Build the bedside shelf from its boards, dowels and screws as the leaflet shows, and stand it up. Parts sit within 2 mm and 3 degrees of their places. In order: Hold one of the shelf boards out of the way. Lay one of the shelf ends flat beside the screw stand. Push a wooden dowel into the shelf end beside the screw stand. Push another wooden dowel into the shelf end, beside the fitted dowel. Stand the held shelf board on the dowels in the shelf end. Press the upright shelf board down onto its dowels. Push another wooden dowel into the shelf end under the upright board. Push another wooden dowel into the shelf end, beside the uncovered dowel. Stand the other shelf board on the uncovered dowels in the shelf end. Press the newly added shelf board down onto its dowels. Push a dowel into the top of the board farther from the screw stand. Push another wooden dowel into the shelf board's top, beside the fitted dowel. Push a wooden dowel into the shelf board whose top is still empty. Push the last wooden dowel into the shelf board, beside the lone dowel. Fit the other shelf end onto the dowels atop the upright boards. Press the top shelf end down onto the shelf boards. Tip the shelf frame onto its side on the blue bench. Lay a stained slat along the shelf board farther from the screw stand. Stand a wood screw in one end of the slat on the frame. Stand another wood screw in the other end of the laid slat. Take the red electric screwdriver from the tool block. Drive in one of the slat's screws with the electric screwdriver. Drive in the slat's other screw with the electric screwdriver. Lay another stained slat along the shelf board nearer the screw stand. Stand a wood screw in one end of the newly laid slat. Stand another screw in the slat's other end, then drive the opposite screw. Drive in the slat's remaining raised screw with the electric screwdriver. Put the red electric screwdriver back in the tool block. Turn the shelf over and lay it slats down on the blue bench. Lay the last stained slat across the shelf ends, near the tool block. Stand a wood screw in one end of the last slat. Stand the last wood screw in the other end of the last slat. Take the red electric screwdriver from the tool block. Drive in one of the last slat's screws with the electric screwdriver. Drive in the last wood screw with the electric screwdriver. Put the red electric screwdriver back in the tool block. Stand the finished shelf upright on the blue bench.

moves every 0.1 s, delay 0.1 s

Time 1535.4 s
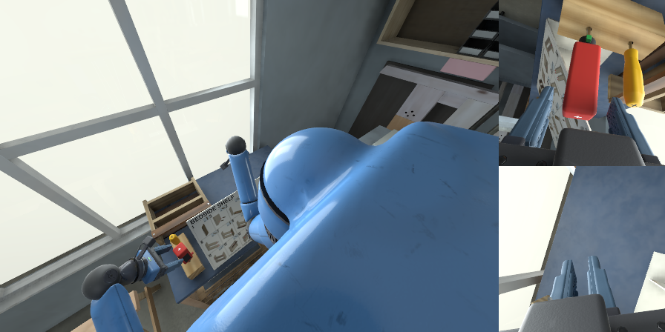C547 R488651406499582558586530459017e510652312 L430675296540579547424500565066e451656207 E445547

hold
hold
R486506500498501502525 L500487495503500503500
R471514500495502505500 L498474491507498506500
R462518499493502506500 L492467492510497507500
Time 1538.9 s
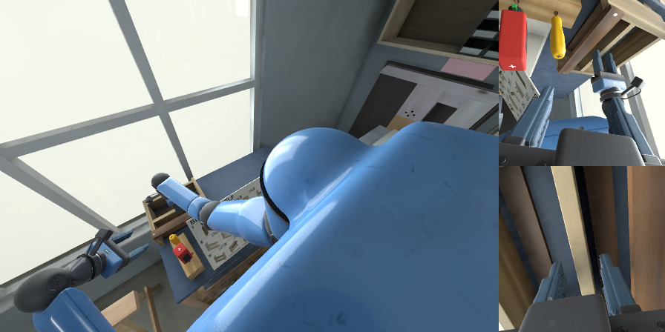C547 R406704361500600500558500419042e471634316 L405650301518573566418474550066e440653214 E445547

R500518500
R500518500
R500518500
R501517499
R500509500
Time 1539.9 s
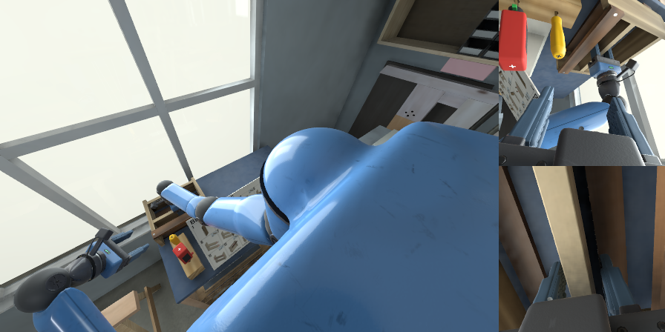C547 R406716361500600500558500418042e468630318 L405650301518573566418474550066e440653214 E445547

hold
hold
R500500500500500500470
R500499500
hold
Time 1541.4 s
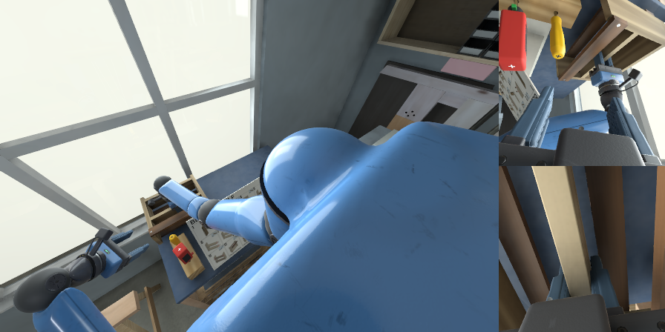C547 R406709361501600499558499418022e470633317 L405650301518573566418474551066e441653214 E445547

hold
hold
R490482504502501506500
R480467510504502510500
R476457514505502512500
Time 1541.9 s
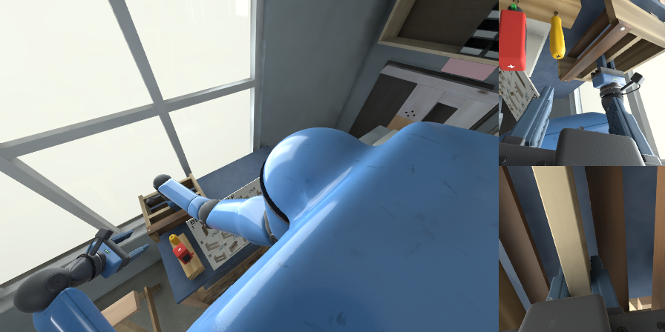C547 R403705362495600500557503418022e471633317 L405650301518573566418474551066e441653214 E445547

R476454513504502513500
R477450513503502514500
R479447513503502514500
R482445512504502514500
R485443511504502514500
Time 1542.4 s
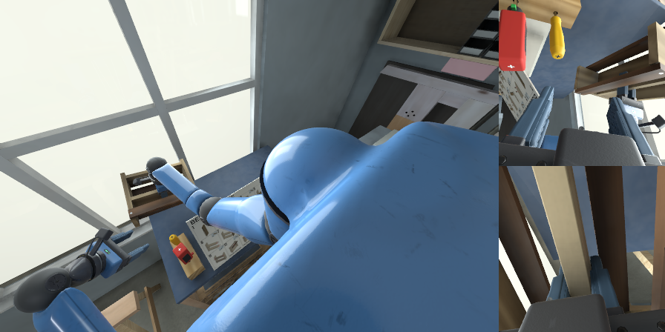C547 R390680370472596506550520416022e471632318 L405650301518573566418474551066e441653214 E445547

R488442509503501514500
R491441509502501514500
R495440508502501514500
R500440508502501514500
R505441507501501514500
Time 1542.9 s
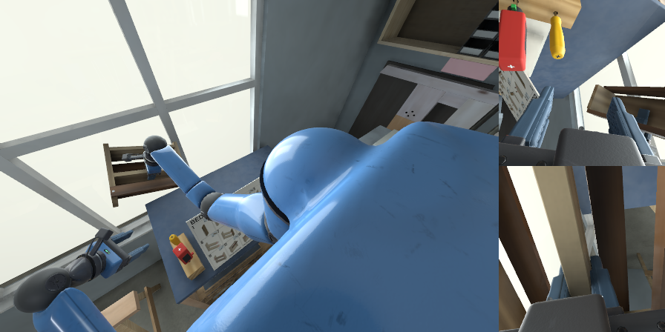C547 R385646375446584509540535415022e472630323 L406651301518573566418474551066e441653214 E445547

R510441507500501513500
R516443506499501512500
R522446507498501512500
R532454510494500511500
R539463513491501508500
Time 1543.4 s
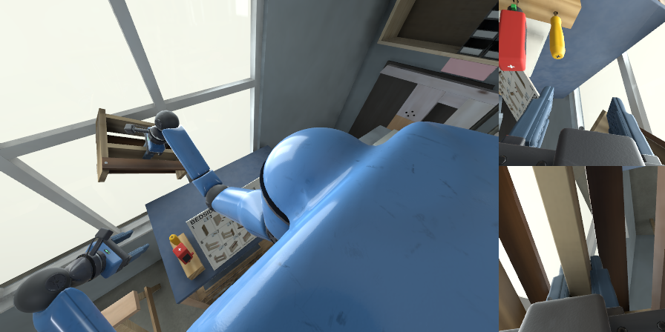C547 R393620379431572505532537413022e476628329 L406650301518573566418474551066e441653214 E445547

R544478517487502505500
R546491519485502503500
R545503520483503501500
R541509518483504500500
R538512516483504500500
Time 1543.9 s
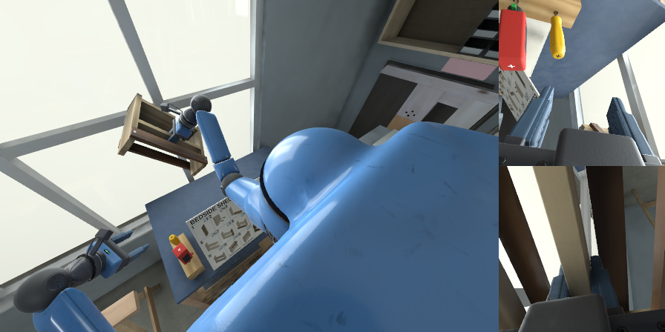C548 R416615389427567487526510404022e487626341 L405650301518573566418474551066e440653214 E445547

R536513515484504501500
R535514514484505501500
R534514513484505502500
R532514512484506503500
R531514511485506503500
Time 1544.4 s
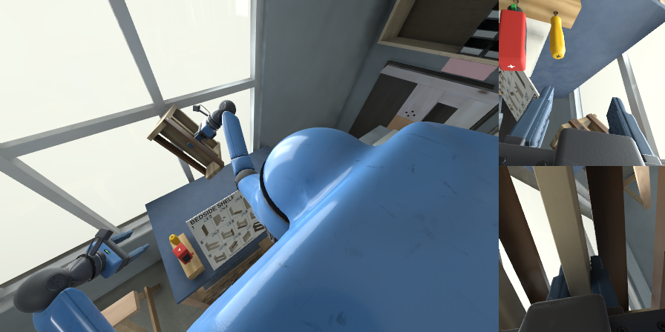C548 R436626399423557471516473405022e502627346 L405650301518573566418474551066e441653214 E445547

R529514510485506503500 L501499498
R528514509485507504500
R527514508485508505500
R525512507487508505500
R515506504493504503500
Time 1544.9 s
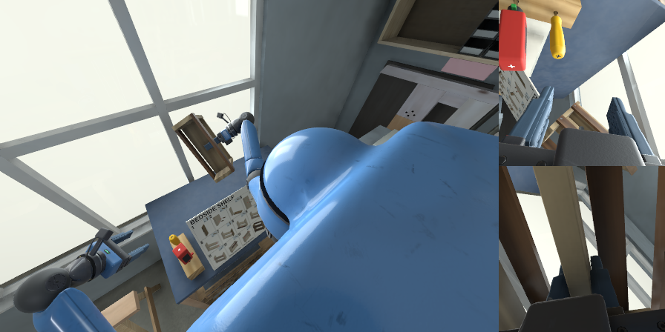C548 R451636404415541467506445417022e512629346 L405650301518573566418474551066e441653214 E445547

R505499500499501501500
R500496498
hold
hold
hold
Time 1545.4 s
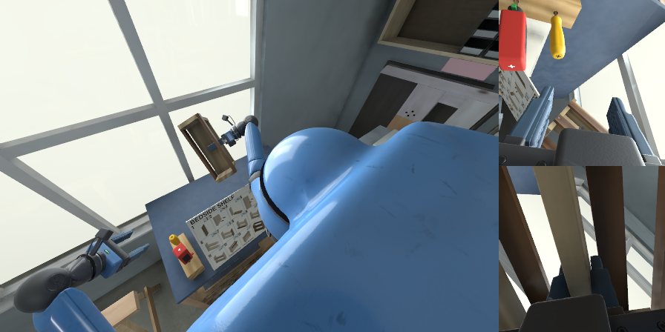C547 R452637405415540467505444417022e513629347 L405650301518573566418474551066e441653214 E445547

R502495498
R502494498
hold
hold
R511503502494504504500
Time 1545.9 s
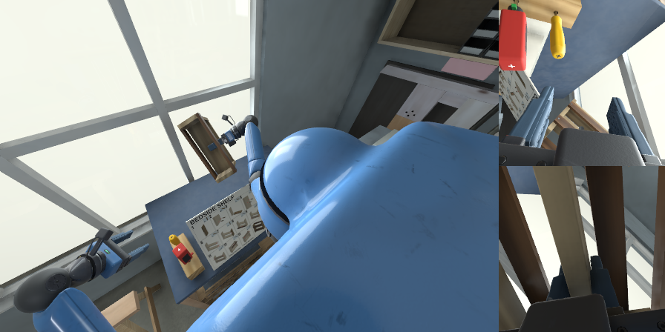C548 R452636405415540467506444417022e513629346 L405650301518573566418474551066e440653214 E445547

R521511506488508506500
R526515508485510507500
R525514509487510507500
R523514509488511507500
R521513508488512507500
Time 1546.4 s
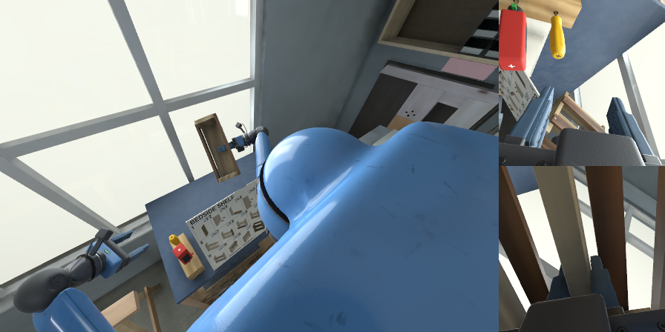C548 R463644409406523474500426433022e519632344 L405650301518573566418474551066e440653213 E445547

R519514507488512506500
R519514508489512506500
R520514508490512507500
R520514509490513507500
R520514510490514507500
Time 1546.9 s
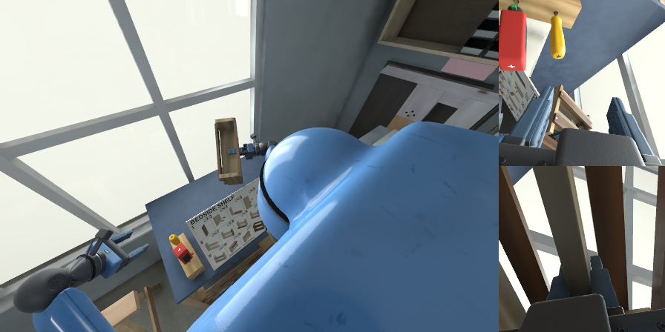C547 R474654415400508495496412453022e526636340 L405650301518573566418474551066e441653214 E445547

R520515510491514506500
R520515509491514506500
R520514509492514506500
R520514510492515506500
R521514511492516505500
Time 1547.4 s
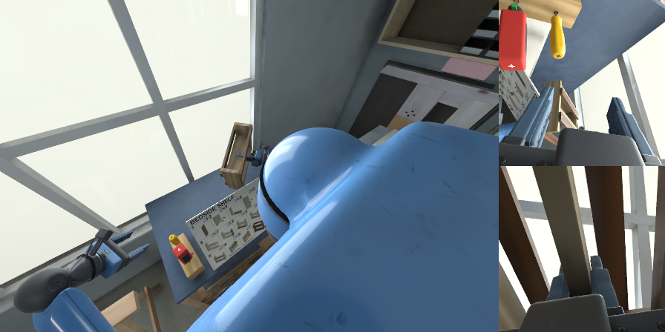C548 R485664422403499523495404472022e530641333 L405650301518573566418474551066e440653214 E445547

R521514510493516505500
R522513510494515505500
R523512509495516504500
R524511509495516504500
R524511508495516504500
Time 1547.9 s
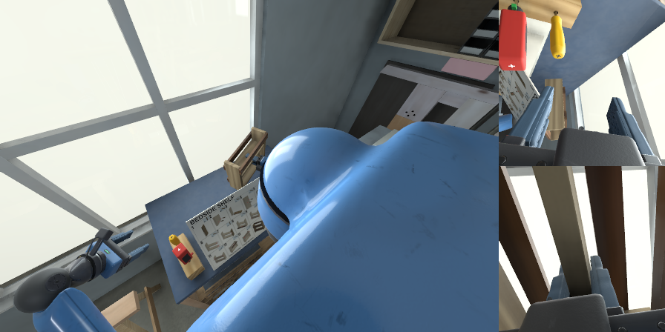C548 R498674429416497554496401488022e531646325 L405650301518573566418474551066e440653214 E445547

R525509508495517504500
R526508506496517503500
R526506505497516503500
R521509503498513503500
R514512500499508502500
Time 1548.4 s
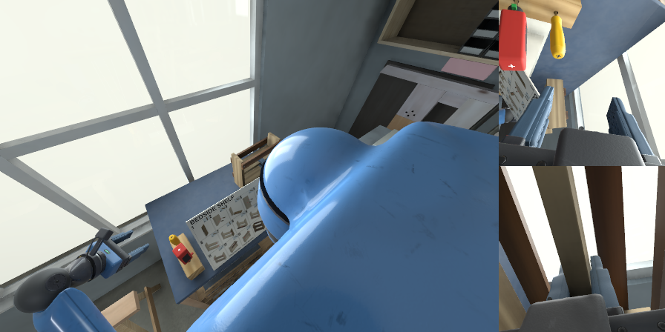C548 R512681434438499579500400499022e530650316 L405650301518573566418474551066e440653214 E445547

R506512499
R501509500501501500500
R500506499
R499504498
R500499498
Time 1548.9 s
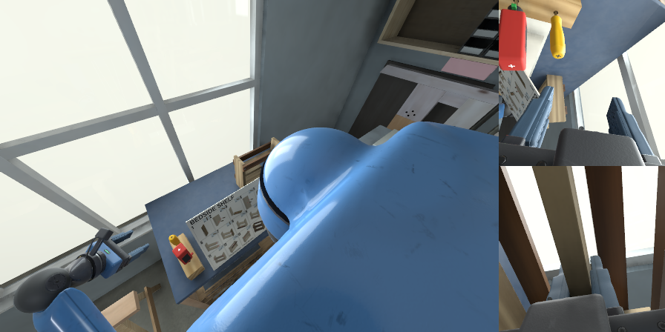C548 R515689434443500582500400500022e531649318 L405650301518573566418474551066e440653213 E445547

hold
hold
hold
R499500498499500500520
hold
R500500498
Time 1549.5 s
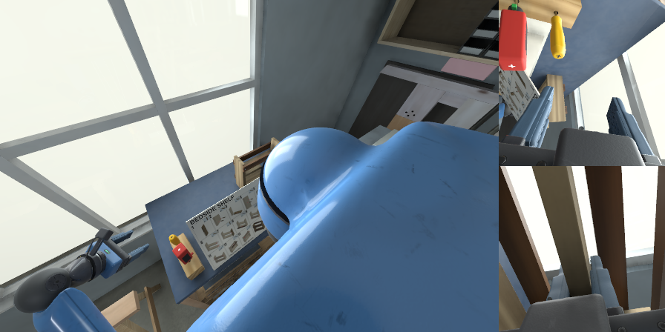C547 R515689434442500582500400500022e531649319 L405650301518573566418474551066e440653214 E445547

hold
R500501499
R500501500500500500500
R501501498
R508500489
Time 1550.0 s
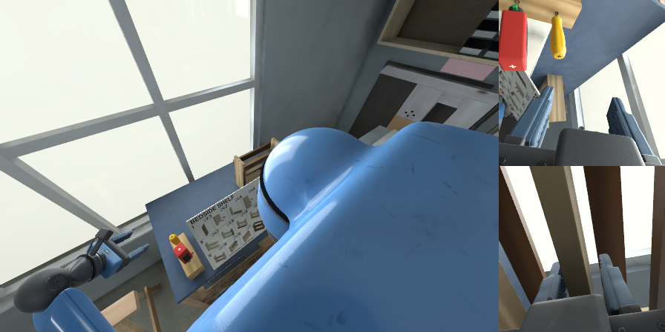C547 R515689435442500582500400500042e531649320 L405650301518573566418474550066e440653214 E445547

R514499479
R517498475
R518498474
R518499475
R517499476
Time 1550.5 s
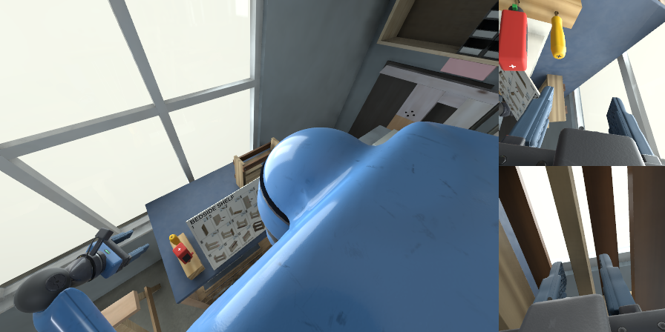C547 R522688424442500582500400500042e531653309 L405650301518573566418474550066e440653215 E445547

R518499474
R520500472
R520500473
R516499477
R509499487
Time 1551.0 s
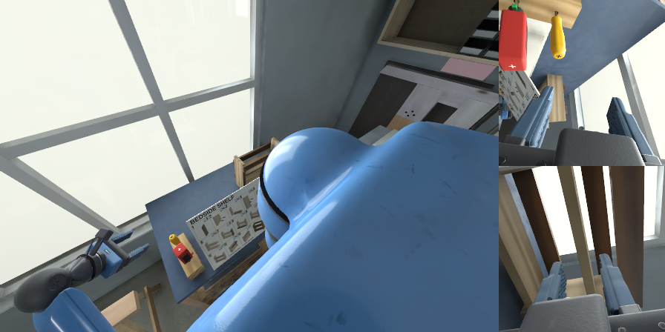C547 R533688409443500582500400500042e531656297 L405650301518573566418474551066e440653214 E445547

R503500496
hold
hold
hold
hold
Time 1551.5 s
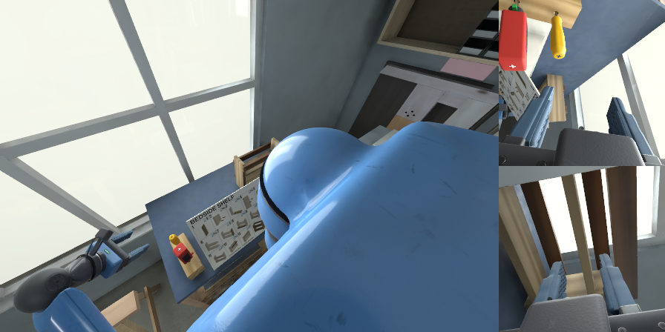C547 R535688406442500582500400500042e530656296 L405650301518573566418474550066e440653214 E445547

R500500500
R500501501
hold
hold
hold
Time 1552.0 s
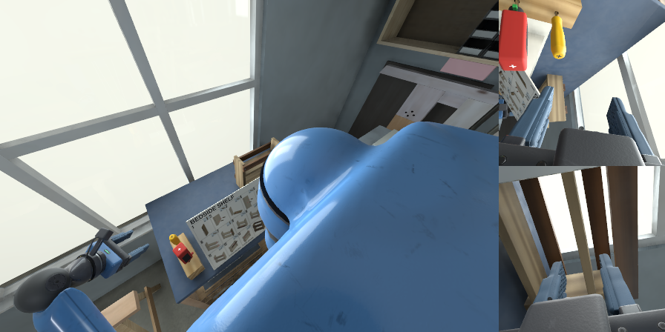C547 R535689406442500582500400500042e530656296 L405650301518573566418474550066e440653214 E445547

hold
hold
hold
hold
hold
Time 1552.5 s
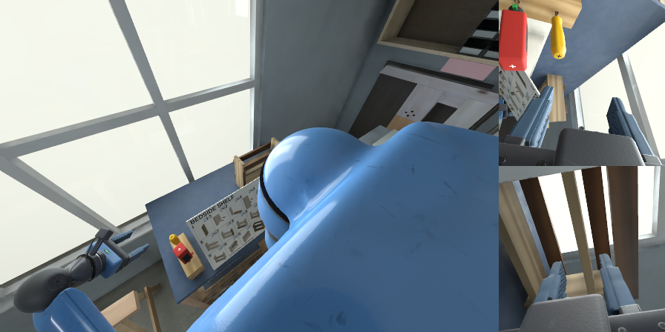C547 R535689406442500582500400500042e530656296 L405650301518573566418474550066e440653214 E445547

hold
hold
hold
hold
hold
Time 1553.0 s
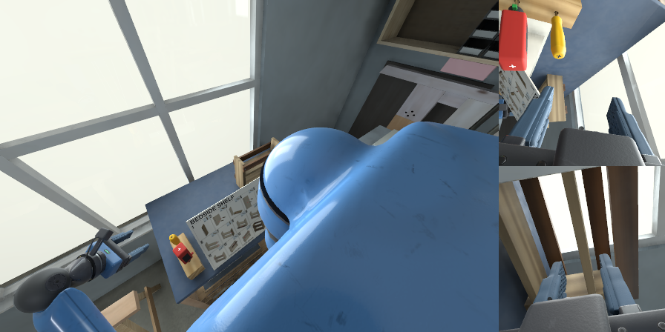C547 R535689406442500582500400500042e530656296 L405650301518573566418474550066e440653214 E445547

done
